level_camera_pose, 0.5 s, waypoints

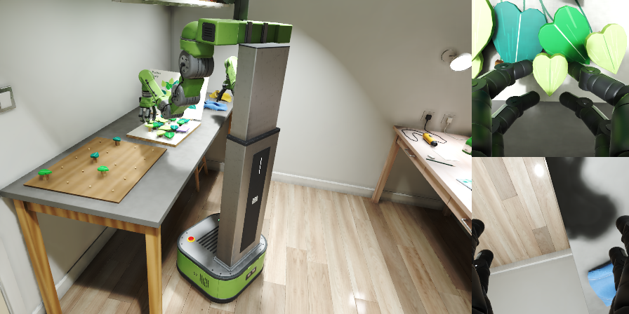R 6 579 1939, 0 100 0, -90 0 44, 126, tips 18 -74 147, 18 74 147, -18 74 147, -18 -74 147. L -456 652 1646, -1 100 1, -26 1 -97, 32, tips 18 23 147, 18 -24 147, -18 -19 146, -18 18 146. Base. Camera 714, 5 45 89, 100 -10 0
R502645735500600500410500544126t500500500i500500500m500500500r500500500 L386663661499600501474501403032t500500500i500500500m500500500r500500500 B500500500

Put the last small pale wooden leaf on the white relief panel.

R501645735500600500410500543126 L386662661499600501474501403040t500503500i500496500m500497500r500503500 B501501500
